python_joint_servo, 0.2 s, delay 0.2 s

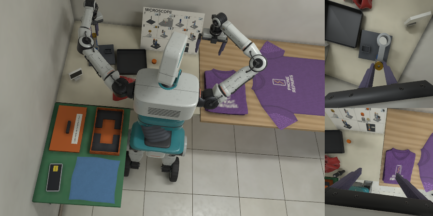R joints 152 43 -122 102 -46 97 -131, 377 -227 362, 0 0 -100, 0 -100 0, 128. L joints 106 50 -112 49 -76 90 31, 557 498 162, 0 0 -100, -55 84 0, 31. Torso joints 339. Base. Camera -817 94 1789, 48 -5 -88, 8 -99 10
right.servo_j([2.653, 0.751, -2.125, 1.773, -0.807, 1.701, -2.290])
right.gripper.move(0.128)
left.servo_j([1.857, 0.865, -1.957, 0.860, -1.326, 1.569, 0.540])
left.gripper.move(0.031)
torso.move(0.339)
base.move(0.000, 0.000, 0.000)

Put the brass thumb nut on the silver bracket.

left.servo_j([1.833, 0.878, -1.900, 0.873, -1.366, 1.583, -0.310])
left.gripper.move(0.000)
